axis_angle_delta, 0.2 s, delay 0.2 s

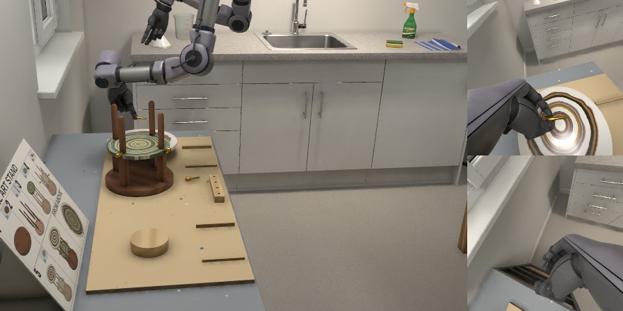R 430 -187 1144, 22 73 -65, 34 -68 -65, 27, tips 16 26 124, 22 68 126, 5 67 125, -11 40 66, -27 38 59. L 330 234 959, -44 8 -90, -47 83 31, 0, tips 15 -36 125, 21 -57 126, 5 -45 63, -12 -43 56, -28 -40 51. Base. Camera -372 2028 1629, 17 -90 -39, -98 -20 3

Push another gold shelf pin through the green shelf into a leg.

right position: 0.0 0.0 0.0; rotation: 0.46 0.58 0.67 0.1; gripper: 2.7; thumb: 0.0 -0.1 0.0; index: 0.0 0.0 0.0; middle: 0.0 0.0 0.0; ring: 0.0 0.0 0.0; little: 0.0 0.0 0.0
left position: 4.3 9.4 -0.7; rotation: 0.24 0.41 -0.88 16.7; gripper: 0.0; thumb: 0.4 -1.4 -0.4; index: -0.1 1.4 -0.5; middle: 0.0 0.0 0.0; ring: 0.0 0.0 0.1; little: 0.0 0.0 0.0
base: 0.0 0.0 0.0
